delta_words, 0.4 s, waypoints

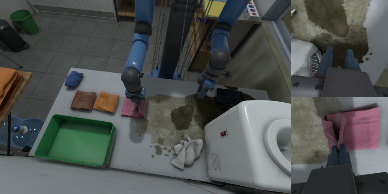R -25 681 322, 12 99 -2, -98 12 14, 5. L 315 638 352, -3 98 -21, 14 22 97, 29. Base. Camera 1540, 2 89 46, 100 -2 0

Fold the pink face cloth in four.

R left 40 down 30 away 10 tipaway 0 close 5 L down 1 B500501500
